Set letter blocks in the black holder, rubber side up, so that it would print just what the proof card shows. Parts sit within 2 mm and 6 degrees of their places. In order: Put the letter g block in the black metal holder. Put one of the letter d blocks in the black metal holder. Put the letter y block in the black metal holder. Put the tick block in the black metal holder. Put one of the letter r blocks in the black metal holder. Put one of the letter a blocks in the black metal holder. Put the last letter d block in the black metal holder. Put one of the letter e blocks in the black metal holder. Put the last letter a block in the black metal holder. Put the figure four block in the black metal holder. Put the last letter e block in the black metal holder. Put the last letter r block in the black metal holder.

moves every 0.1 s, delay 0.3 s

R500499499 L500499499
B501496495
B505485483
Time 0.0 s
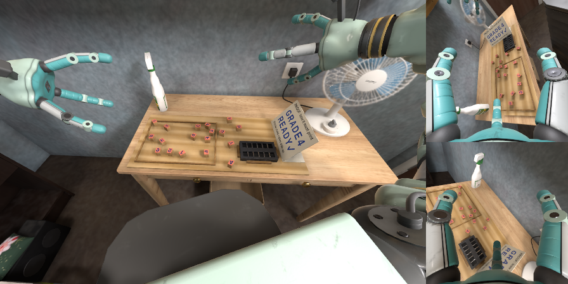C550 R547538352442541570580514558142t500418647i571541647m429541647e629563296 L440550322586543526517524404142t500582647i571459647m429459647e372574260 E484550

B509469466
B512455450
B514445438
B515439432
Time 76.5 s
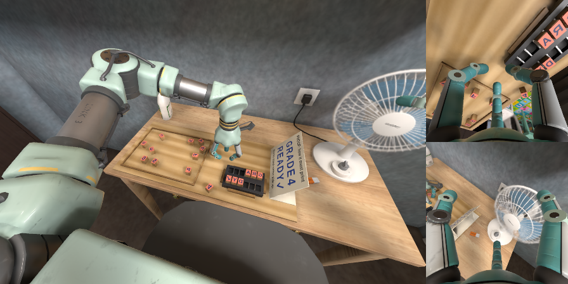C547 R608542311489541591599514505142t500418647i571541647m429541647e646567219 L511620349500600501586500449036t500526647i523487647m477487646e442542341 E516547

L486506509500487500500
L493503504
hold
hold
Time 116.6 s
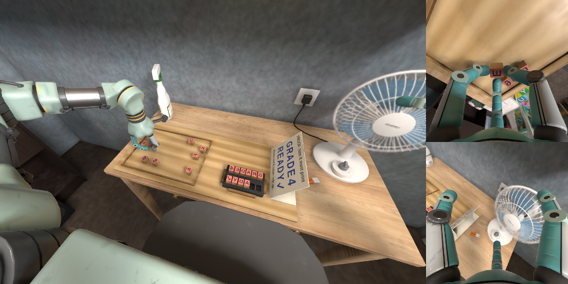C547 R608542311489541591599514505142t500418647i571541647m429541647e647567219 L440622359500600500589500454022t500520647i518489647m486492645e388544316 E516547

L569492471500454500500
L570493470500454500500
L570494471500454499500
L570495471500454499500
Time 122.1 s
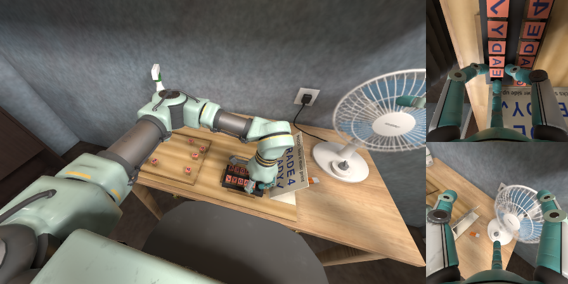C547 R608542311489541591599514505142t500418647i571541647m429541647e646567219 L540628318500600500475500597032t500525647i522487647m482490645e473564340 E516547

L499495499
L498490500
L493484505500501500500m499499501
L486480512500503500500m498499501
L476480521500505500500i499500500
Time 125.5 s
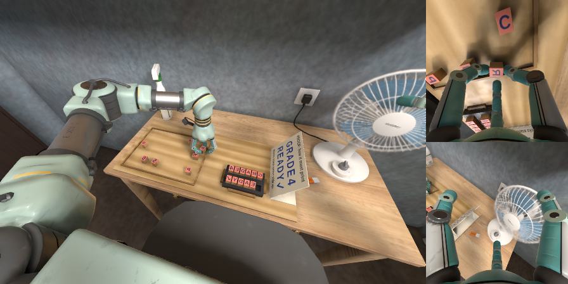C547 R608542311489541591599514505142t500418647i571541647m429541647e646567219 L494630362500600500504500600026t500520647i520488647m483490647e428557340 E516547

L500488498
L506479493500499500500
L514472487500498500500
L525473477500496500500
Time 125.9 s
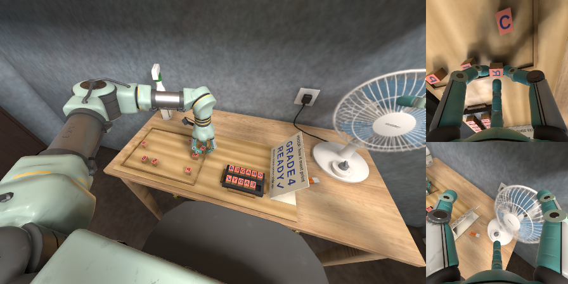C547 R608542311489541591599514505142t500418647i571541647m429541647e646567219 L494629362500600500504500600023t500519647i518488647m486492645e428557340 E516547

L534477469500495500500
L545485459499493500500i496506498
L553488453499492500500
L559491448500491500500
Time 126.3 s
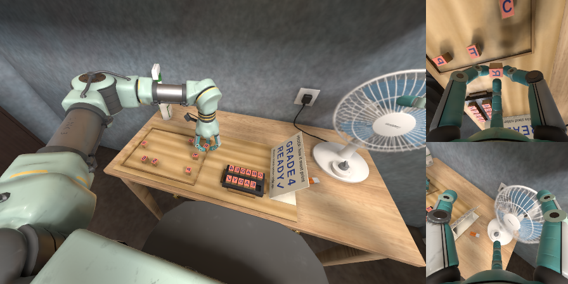C547 R608542311489541591599514505142t500418647i571541647m429541647e646567219 L501621356500600500500500600022t500519647i518488647m486492645e433552341 E516547

L560493446500491500500
L561495445500491500500
L559497447500491499500
L553499452500492499500
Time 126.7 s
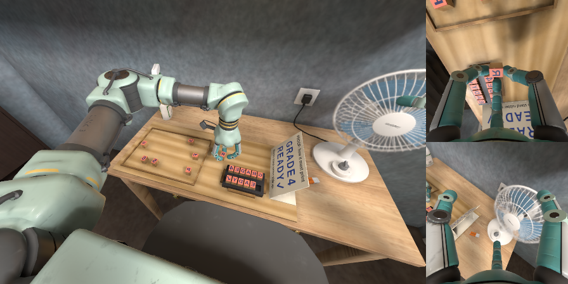C547 R608542311489541591599514505142t500418647i571541647m429541647e646567219 L520618339499600500490500599022t500519647i518488647m486492645e450552343 E516547

L545501459500493499500
L535504468500495500500
L525507476500496500500
L514511486
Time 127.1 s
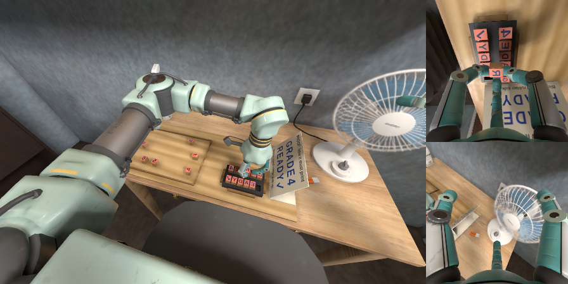C547 R608542311489541591599514505142t500418647i571541647m429541647e646567219 L539617323499600500480499598022t500519647i518488647m486492645e471555341 E516547

L506514493
L501514498
L499512499i497506498
L498507500500500499500
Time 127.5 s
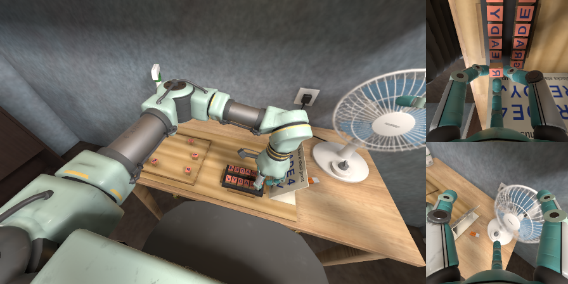C547 R607542311489541591599514505142t500418647i571541647m429541647e646567219 L545621316499600500477499597022t500519647i518488647m486492645e479558338 E516547

hold
hold
hold
L498499499
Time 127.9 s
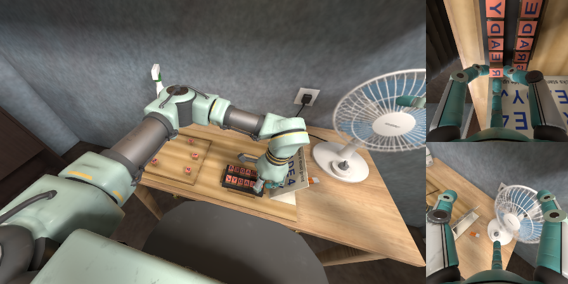C547 R608542311489541591599514505142t500418647i571541647m429541647e646567219 L546624316500600500477500597022t500519647i519489647m486492645e479560338 E516547

L498500499
L498502499
L498504499
L498504499
L499504499
L499502499
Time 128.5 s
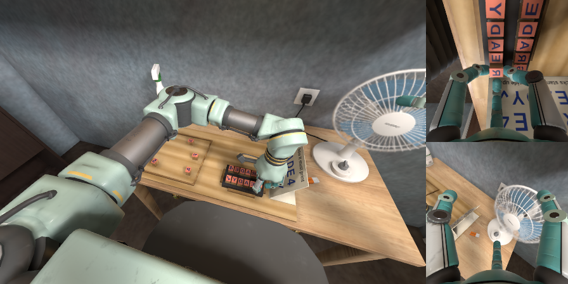C547 R608542311489541591599514505142t500418647i571541647m429541647e646567219 L545625316500600500477500597022t500519647i519489647m486492645e479561338 E516547

hold
hold
hold
L499501499
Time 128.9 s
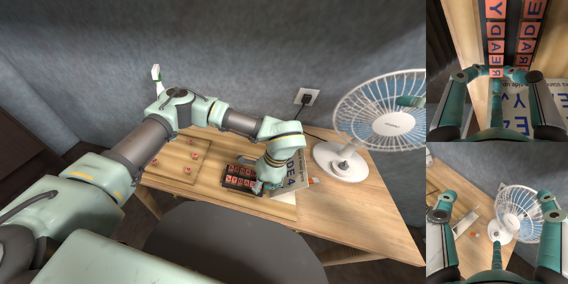C547 R608542311489541591599514505142t500418647i571541647m429541647e646567219 L545627316500600500477500597022t500519647i519489647m486492645e479562338 E516547

L499503499t500497499i497504499
Lt500499500i499501500
L499501500t500501500i501500500m499500500
Lt500502500i502499500m498499500
Lt500504499i503499499m496498500
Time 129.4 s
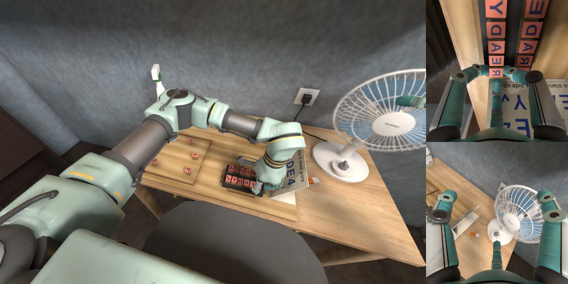C547 R608542311489541591599514505142t500418647i571541647m429541647e646567219 L545628316500600500477500597023t500520647i519488647m486492645e479563338 E516547

Lt500504499i503498499
Lt500504500i502499500m497498501
Li501500500m497498501
Lt500501500i499501500m497498501
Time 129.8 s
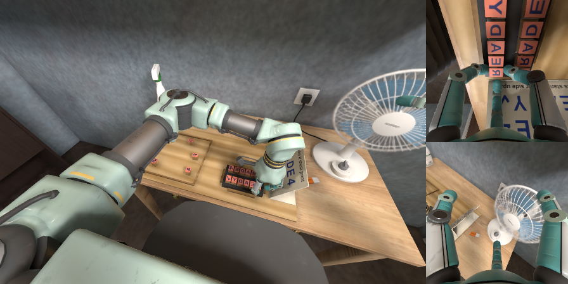C547 R608542311489541591599514505142t500418647i571541647m429541647e646567219 L545628316500600500477500597029t500523647i522487647m483491645e479563338 E516547

hold
L499498499
L499494499
L498490500
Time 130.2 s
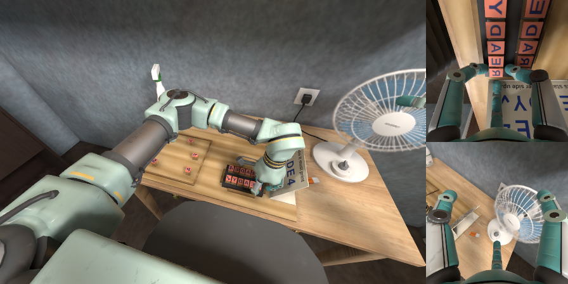C547 R608542311489541591599514505142t500418647i571541647m429541647e646567219 L545628316500600500477500597033t500525647i522487647m480489646e479563338 E516547

L492484504502500499500m499499501
L484480509503500498500
L473477516506500497500
L463476522508500495500t500501500i501499500m498499500
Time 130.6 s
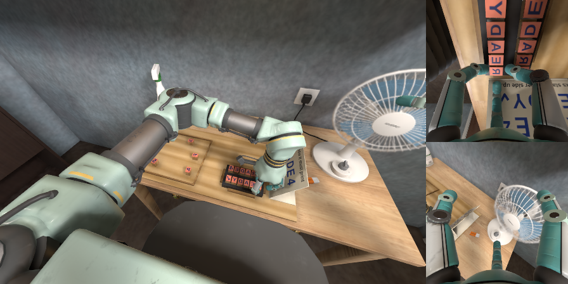C547 R608542311489541591599514505142t500418647i571541647m429541647e646567219 L545626317500600501477499597033t500525647i522487647m480488646e478561339 E516547

L452476530511500494500
L444476536512500493500
L438476539513500493500
L438476539513500493500
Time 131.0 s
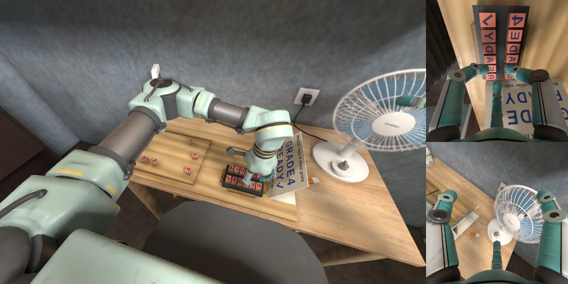C547 R607542311489541591599514505142t500418647i571541647m429541647e646567219 L534618324505599509477492597036t500526647i522487647m478487647e465555342 E516547

L443478535513500494500
L452481530511500495500
L463486523509500496500
L473489517506500497500
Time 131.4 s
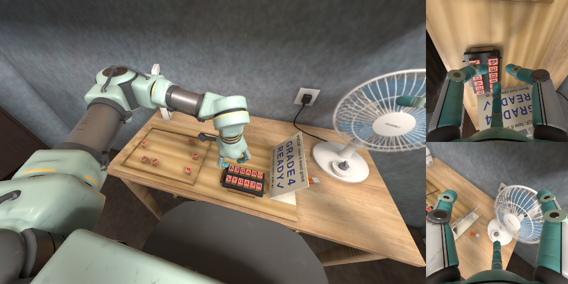C547 R607542311489541591599514505142t500418647i571541647m429541647e646567219 L514610338514596524476480595037t500526647i523487647m477487646e439549342 E516547

L483493510504499498500
hold
hold
hold
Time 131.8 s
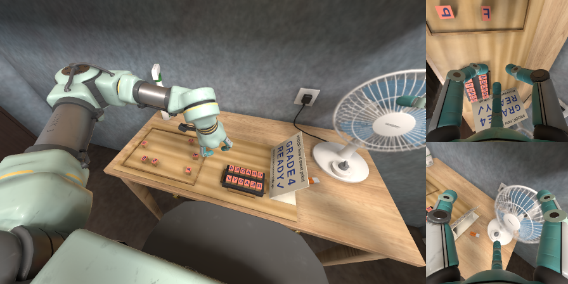C547 R608542311489541591599514505142t500418647i571541647m429541647e646567219 L504606345518593532474473593037t500526647i523487647m477487646e425547339 E516547

hold
hold
hold
hold
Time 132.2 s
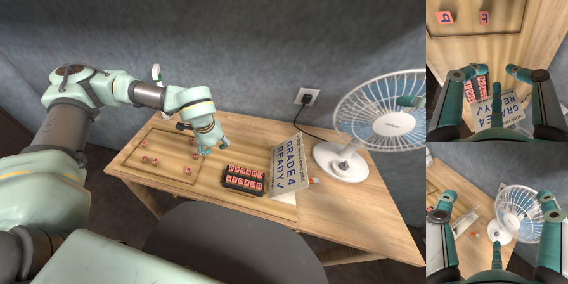C547 R608542311489541591599514505142t500418647i571541647m429541647e646567219 L504606345518593533474472592037t500526647i523487647m477487646e424547338 E516547

hold
hold
hold
hold
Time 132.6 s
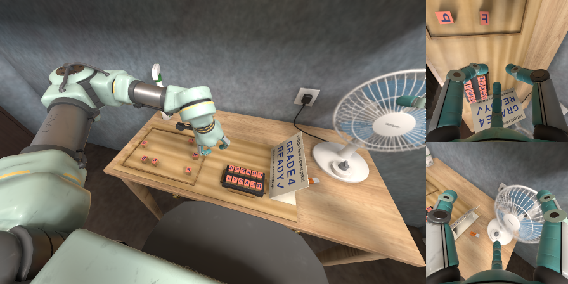C547 R608542311489541591599514505142t500418647i571541647m429541647e646567219 L504606345518593533474472592037t500526647i523487647m477487646e424547338 E516547

hold
hold
hold
hold
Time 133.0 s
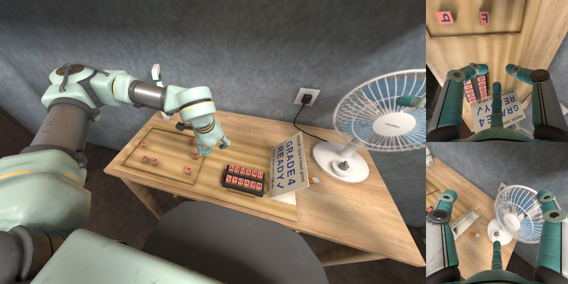C547 R608542311489541591599514505142t500418647i571541647m429541647e646567219 L504606345518593533474472592037t500526647i523487647m477487646e424547338 E516547

done
